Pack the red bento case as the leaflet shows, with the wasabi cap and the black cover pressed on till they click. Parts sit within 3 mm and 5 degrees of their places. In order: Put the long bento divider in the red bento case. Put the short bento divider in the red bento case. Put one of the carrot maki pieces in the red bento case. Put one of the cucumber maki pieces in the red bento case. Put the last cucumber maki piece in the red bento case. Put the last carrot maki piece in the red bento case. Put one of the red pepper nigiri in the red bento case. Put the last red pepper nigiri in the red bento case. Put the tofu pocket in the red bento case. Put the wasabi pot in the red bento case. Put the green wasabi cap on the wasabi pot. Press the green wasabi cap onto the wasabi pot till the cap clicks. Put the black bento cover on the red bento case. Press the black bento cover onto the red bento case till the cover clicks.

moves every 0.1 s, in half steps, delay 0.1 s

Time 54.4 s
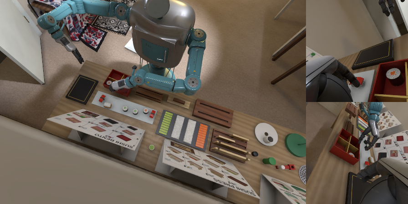C567 R395709412500600500573500431096t515488623i521606624m504606625e396680490 L460725361475597507593522529028t515483625i515424626m506457574e566684350

L522498465467498481500
L522498465469498482500
L522498465469498482500
L522498465469500482500
L522500465469500482500e490468503
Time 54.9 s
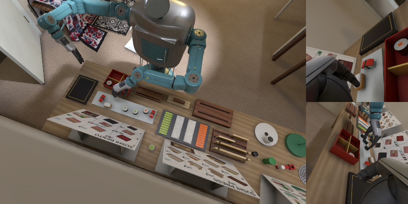C567 R395709412500600500573500431096t515488623i521606624m504606625e396680490 L467725351492597478596513525028t515483625i515424626m506457574e565676350

L522500464469498482500
L522498464469498482500
L522500465469498482500
L521502467470498482500
L518500469472500485500
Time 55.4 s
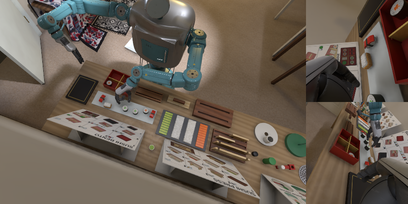C567 R395709412500600500573500431096t515488623i521606624m504606625e396680490 L473725340508587452597504524028t515483625i515424626m506457574e563669350

L514500475479500488500
L506500490490500494500
L501500498
hold
hold
L494516498
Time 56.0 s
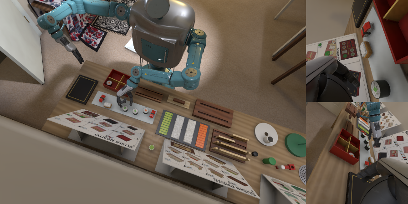C567 R395709412500600500573500431096t515488623i521606624m504606625e396680490 L476724336514580441597500523028t515483625i515424626m506457574e561668351

L488530498
L488534498
L492530499e486512503
L494526498
L496520499500500500500
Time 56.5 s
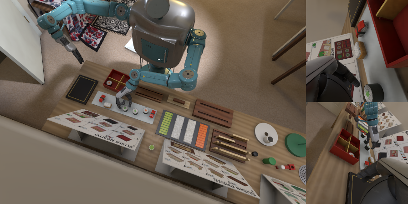C567 R395709412500600500573500431096t515488623i521606624m504606625e396680490 L474731335514580441597500524028t515483625i515424626m506457574e559671351

L500514500
hold
hold
hold
Lt500494500i500505500
hold
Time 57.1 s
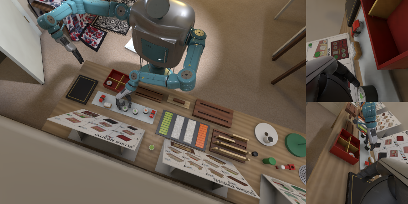C567 R395709412500600500573500431096t515488623i521606624m504606625e396680490 L473734335514580441597500524028t515483625i515424626m506457574e558673351

Lt500494500i500505500
Lt500495500i500505500
Lt500495500i500505500
Lt500499499i500502499
Lt500498499i500502499m500500499
Lm500500498
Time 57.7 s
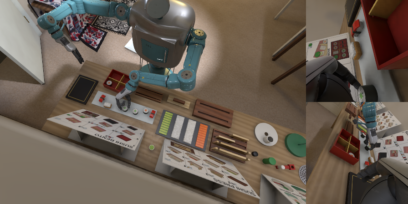C567 R395709412500600500573500431096t515488623i521606624m504606625e396680490 L473734335514580441597500524018t515476625i515429626m506457574e558673351

L500492500
L500476500
L500456500501498496500
L499440504503494493500
L499442525504492489500
